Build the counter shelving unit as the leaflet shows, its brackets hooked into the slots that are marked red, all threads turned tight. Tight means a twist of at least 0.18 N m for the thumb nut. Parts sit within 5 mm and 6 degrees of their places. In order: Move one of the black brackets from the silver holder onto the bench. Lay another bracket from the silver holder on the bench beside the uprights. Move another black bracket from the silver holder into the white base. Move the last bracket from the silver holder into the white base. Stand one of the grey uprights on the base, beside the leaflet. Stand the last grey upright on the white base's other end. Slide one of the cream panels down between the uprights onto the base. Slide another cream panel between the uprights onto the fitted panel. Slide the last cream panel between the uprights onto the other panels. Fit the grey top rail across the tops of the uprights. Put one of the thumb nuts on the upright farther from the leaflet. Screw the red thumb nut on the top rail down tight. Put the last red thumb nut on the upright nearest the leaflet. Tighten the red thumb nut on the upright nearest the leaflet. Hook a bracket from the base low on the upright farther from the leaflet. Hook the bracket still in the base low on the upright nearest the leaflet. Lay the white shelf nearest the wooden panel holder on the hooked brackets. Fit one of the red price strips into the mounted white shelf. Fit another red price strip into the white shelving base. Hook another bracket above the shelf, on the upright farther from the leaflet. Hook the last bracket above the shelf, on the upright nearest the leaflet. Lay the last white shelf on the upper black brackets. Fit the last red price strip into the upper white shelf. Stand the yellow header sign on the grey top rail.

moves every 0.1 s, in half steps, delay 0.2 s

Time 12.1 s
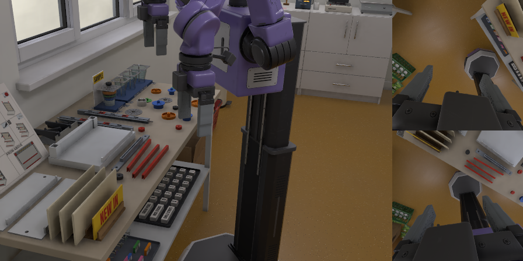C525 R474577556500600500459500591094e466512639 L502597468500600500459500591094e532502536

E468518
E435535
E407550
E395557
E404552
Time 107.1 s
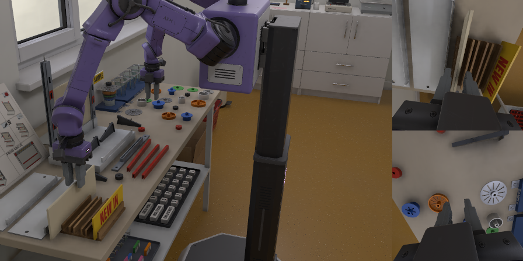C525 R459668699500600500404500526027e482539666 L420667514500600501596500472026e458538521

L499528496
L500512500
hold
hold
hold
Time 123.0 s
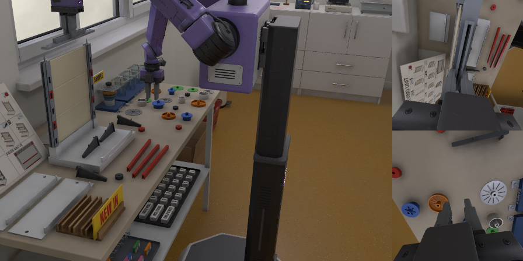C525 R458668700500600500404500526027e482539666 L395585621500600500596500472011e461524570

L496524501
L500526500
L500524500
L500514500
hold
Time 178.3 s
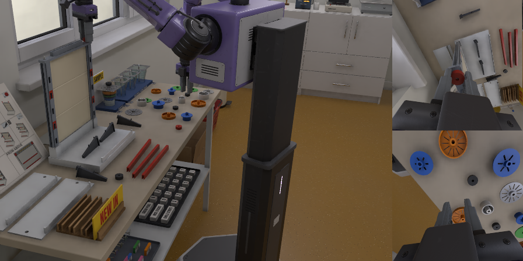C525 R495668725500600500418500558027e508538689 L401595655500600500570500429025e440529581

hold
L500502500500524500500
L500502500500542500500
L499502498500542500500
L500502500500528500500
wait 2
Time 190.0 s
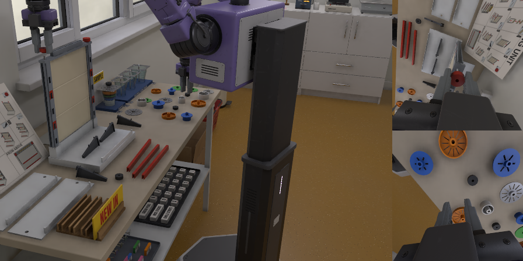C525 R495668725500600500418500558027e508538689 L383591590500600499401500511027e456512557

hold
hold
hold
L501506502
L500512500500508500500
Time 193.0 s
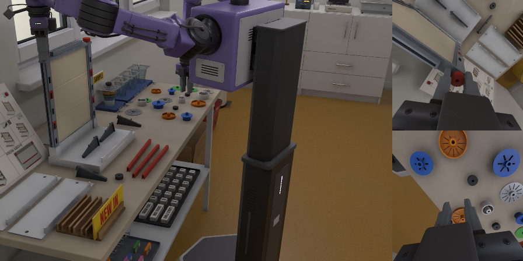C525 R495668725500600500418500558027e508538689 L382595590501600499509499400027e440549530

L502500499502568499500
L500500500502534499500
hold
hold
hold
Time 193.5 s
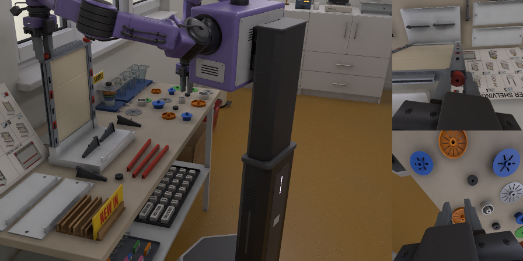C525 R495668725500600500418500558027e508538689 L382595590500600499450500413027e440551529

L500500500502546499500
L500500500502592499500
L500500500502618499500
L500500500502610499500
L503500501502574499500
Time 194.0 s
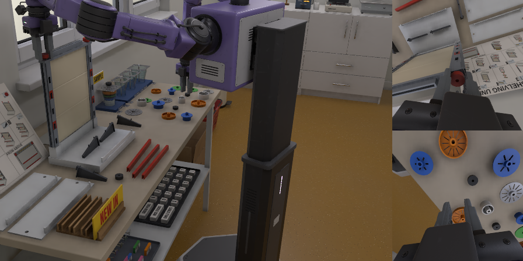C525 R495668725500600500418500558027e508538689 L382595590500600499425500434027e439552529

L503500501502538499500
hold
hold
hold
L500498500500488500511
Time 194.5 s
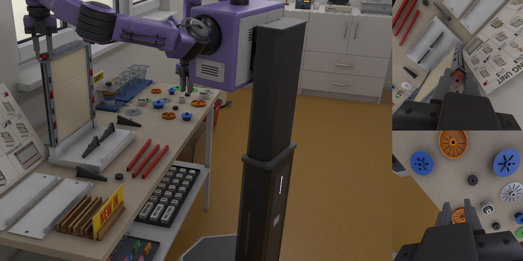C525 R495668724500600500418500558027e508538689 L382595590500600500404500471027e439553529

L500498500500472500500
L500498500500436500500e500498500
L502498499500404500500
L502500499500382500500
L500500500500374500500
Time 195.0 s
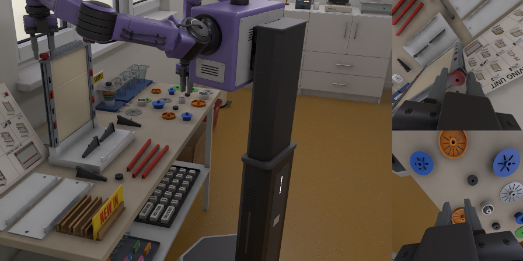C525 R495668725500600500418500558027e508538689 L382595590500600500414500449038e439553529

L500498500500370500500
L500498500500370500500
L500498500500370500500e503486503
L500500500500372500500
L500500500500372500500
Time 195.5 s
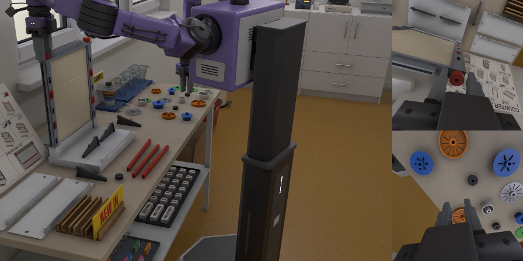C525 R495668725500600500418500558027e507538689 L382595590500600500492500400038e440550529

L500500500500372500500
L502498499500370500500
L502500499500370500500e508478504
L502498499500370500500
L501500502500372500500
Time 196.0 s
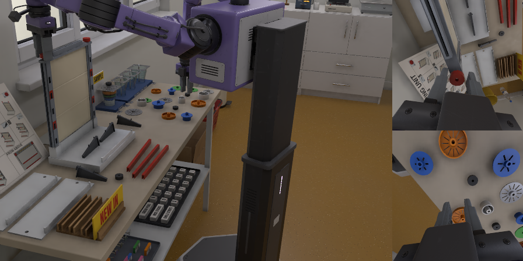C525 R495668725500600500418500558027e508538689 L382595590500600500578500438038e441545530

L500500500499372498500e509470512
L500500500499372498500
L500498500500370500500
L500498500500370500500e514464514
L500498500500372500500
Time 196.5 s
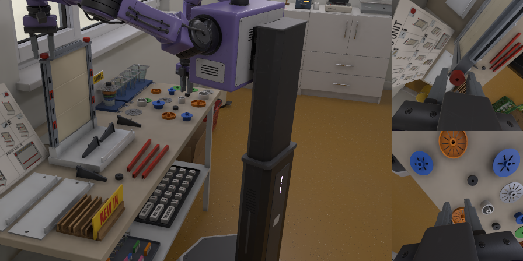C525 R495668725500600500418500558027e508538689 L383595590500600500595500530038e443539532

L500500500500372500500
L500500500500372500500e515458524
L501500502500370500500
L501500502500370500500e517458530
L500500500500372500500
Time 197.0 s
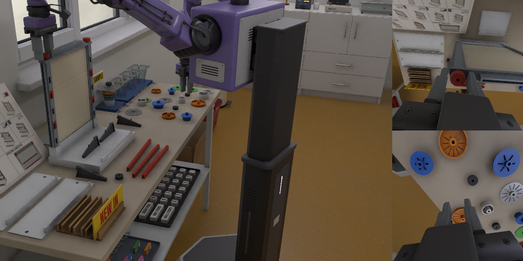C525 R495668725500600500418500558027e508538689 L382595590500600500528500596038e447530536

L500498500500372500500
L500498500500372500500e521458546
L500498500500372500500
L500500500500378500500e519468546
L500500500500414500500
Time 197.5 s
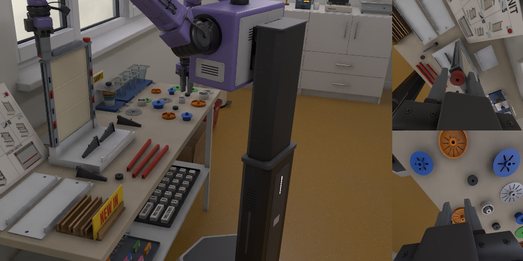C525 R495668725500600500418500558027e507538689 L382595590500600500436500577038e451520545

L500500500500456500500
hold
hold
hold
L502500499500500500462
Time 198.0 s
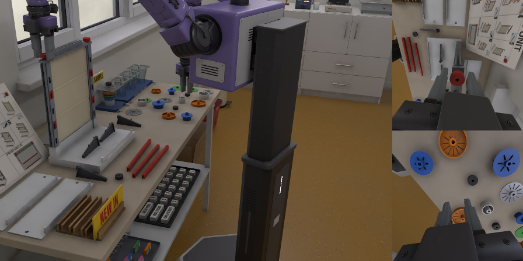C525 R495668725500600500418500558027e508538689 L382595590500600500408500539038e453516552

hold
hold
hold
L500500500500508500500
L500500500500548500500
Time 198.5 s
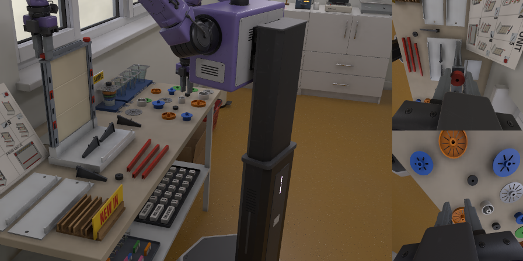C525 R495668725500600500418500558027e508538689 L383595590500600500408500539027e453516552

L500500500500592500500e485528459
L500500500500624500500
L500500500500634500500e477546444
L502500499500636500500
L502500499500638500500
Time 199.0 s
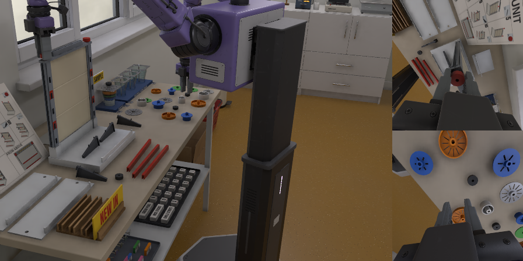C525 R495668725500600500418500558027e508538689 L382595590500600500441500581027e451519546

L502500499500638500500e478550459
L500500500500638500500
L500498500502638499500
L500498500502638499500e481548473
L500498500500638500500
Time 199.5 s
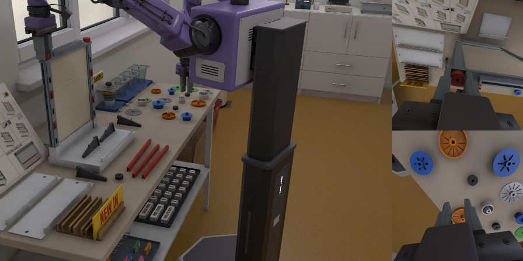C525 R495668725500600500418500558027e508538689 L383595590500600500540500592027e447530537

L502498499502638499500
L502498499502638499500e487542483
L502498499500638500500
L502498499500638500500
L502498499500638500500
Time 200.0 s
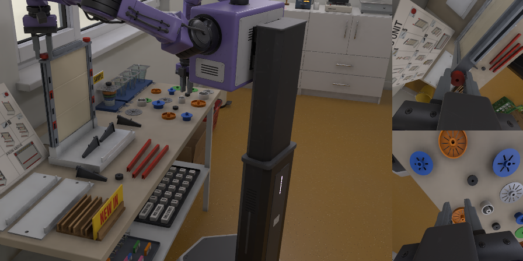C525 R495668725500600500418500558027e508538689 L382595590500600500599500511027e443539532

L502498499500638500500
L502498499500638500500e491532493
L502498499502638499500
L501498497502638499500
L501498497500638500500
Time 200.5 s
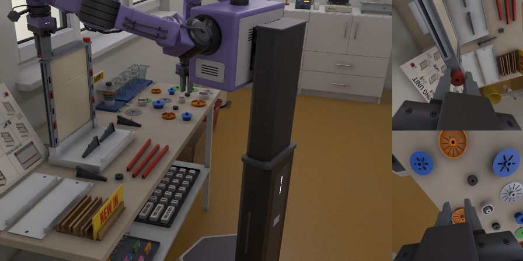C525 R495668725500600500418500558027e508538689 L382595590500600499559500419027e441546530

L502498499501636502500
L502498499501628502500
L502498499500612500500
L500498500500574500500
L500498500502538499500
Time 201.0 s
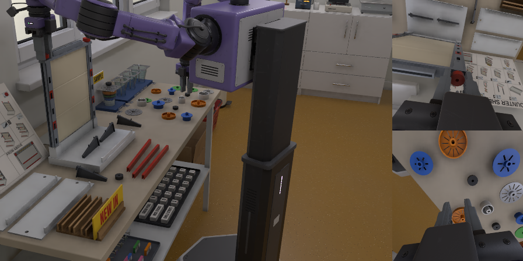C525 R495668725500600500418500558027e508538689 L383595590500600500463499407027e440550529

hold
hold
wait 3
L502496499
hold
hold
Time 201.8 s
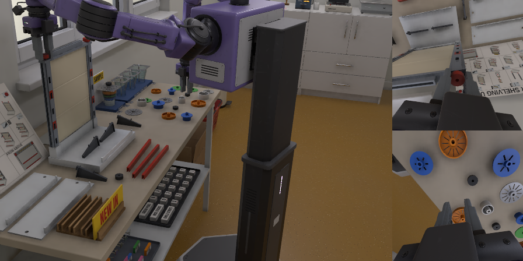C525 R495668725500600500418500558027e508538689 L382595590500600500442500419027e440551529

L502496499500488500511
L502496499500470500500
L502496499500434500500e500496500
L502498499500400500500
L500500500500378500500
L500500500500370500500
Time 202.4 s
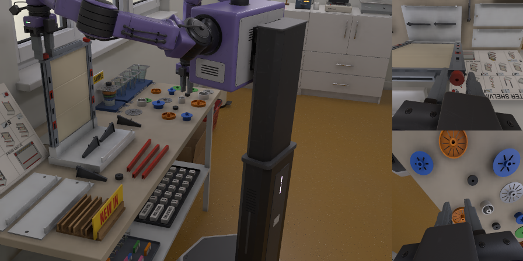C525 R495668725500600500418500558027e508538689 L383594590500600500463500407038e440551529

L500500500500368500500
L503500501500366500500
L500500500500366500500e506482504
L500500500500366500500
L500500500500366500500
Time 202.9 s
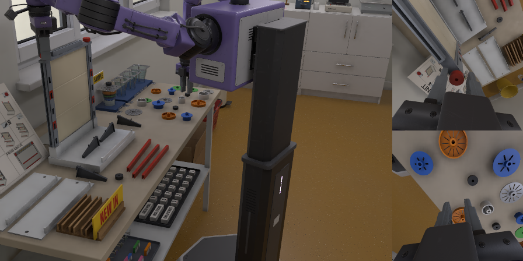C525 R495668725500600500418500558027e507538689 L383594590500600500557500418038e441547530

L500498500499366498500
L502498499499366498500e510470509
L500498500500366500500
L501500502500368500500
L500500500500368500500e512464515
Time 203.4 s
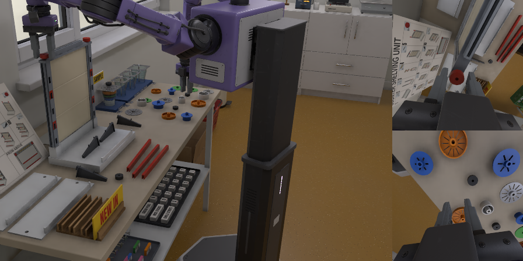C525 R495668725500600500418500558027e508538689 L383594590500600500600500505038e443541531

L500500500500366500500
L500498500500366500500e515462518
L500500500500366500500
L502500499500368500500
L500498500500368500500e519454534
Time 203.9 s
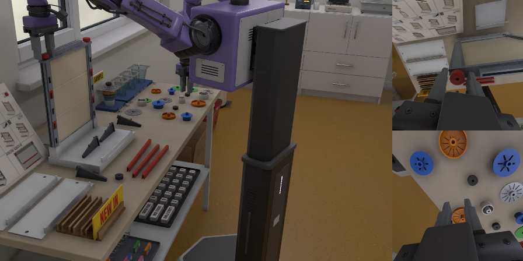C525 R495668725500600500418500558027e508538689 L383594590500600500548500588038e446533535

L500498500500366500500
L500498500500366500500e519456540
L500500500500366500500
L500500500500368500500
L500500500500374500500e521464550
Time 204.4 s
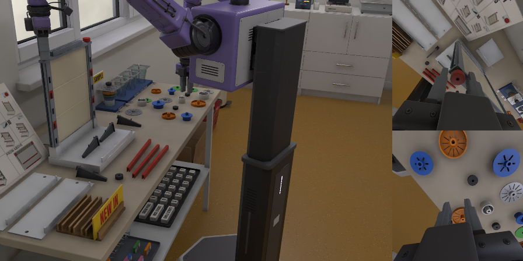C525 R495668725500600500418500558027e508538689 L383594590500600500451500587038e450523542

L500498500500412500500
hold
hold
L499500498500498500500
hold
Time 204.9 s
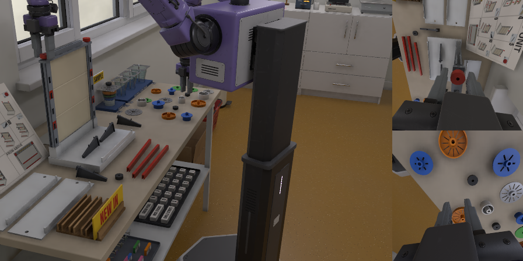C525 R495668725500600500418500558027e508538689 L383594590500600500407500536038e453516551

hold
hold
hold
hold
L500502500
hold
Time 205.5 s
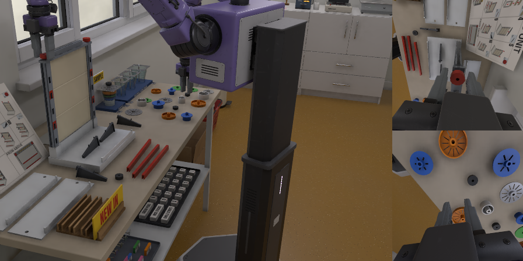C525 R495668725500600500418500558027e508538689 L382594590500600500407500536038e453516551

hold
hold
L502500499500500500462
hold
hold
L500500500
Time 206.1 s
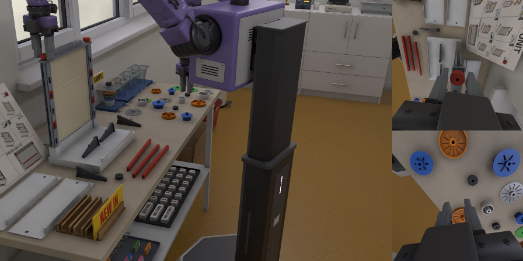C525 R495668725500600500418500558027e508538689 L382595590500600500407500536025e453516551

L500500500500508500500
L500500500500546500500
L500500500500592500500e485526461
L500500500500624500500
L500500500502634499500e477546444
L502500499502636499500
